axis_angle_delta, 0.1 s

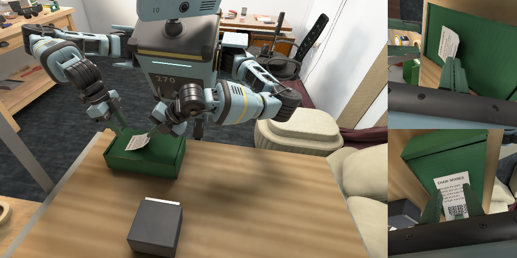R 488 -88 159, -1 37 -93, -100 -3 0, 36. L 489 19 155, 2 -65 -76, -3 76 -65, 0. Base. Camera 954 248 627, -74 -13 -66, -20 98 3

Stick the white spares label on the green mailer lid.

right position: -0.1 2.4 -1.7; rotation: 0.90 -0.29 -0.33 0.1
left position: -0.1 0.9 -2.7; rotation: 0.83 0.55 0.09 0.2; gripper: 0.0
base: 0.0 0.0 0.0
